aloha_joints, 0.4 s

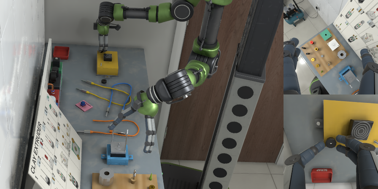R joints -6 14 68 -37 -72 -101, 567 -226 73, -2 5 -100, -42 90 5, 23, tips 0 -21 144, 12 19 146, -12 19 145. L joints 80 -12 127 47 -92 74, 248 583 284, 23 51 -83, 91 -42 0, 126, tips 0 75 145, 12 -74 147, -12 -74 147. Torso joints 845. Base. Camera 91 1661 1281, 10 -79 -60, -97 -21 12
[1.392, -0.217, 2.216, 0.819, -1.606, 1.296, 1.00, 0.000, 0.075, 0.145, 0.012, -0.074, 0.147, -0.012, -0.074, 0.147, -0.104, 0.249, 1.190, -0.640, -1.265, -1.761, 0.18, 0.000, -0.021, 0.144, 0.012, 0.019, 0.146, -0.012, 0.019, 0.145, 0.845, 0.000, 0.000, 0.000]

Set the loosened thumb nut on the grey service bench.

[1.394, -0.217, 2.217, 0.820, -1.607, 1.296, 1.00, 0.000, 0.075, 0.145, 0.012, -0.074, 0.147, -0.012, -0.074, 0.147, -0.079, 0.456, 0.883, -0.473, -1.794, -0.816, 0.23, 0.000, -0.023, 0.145, 0.012, 0.022, 0.147, -0.012, 0.023, 0.146, 0.845, 0.000, 0.000, 0.000]
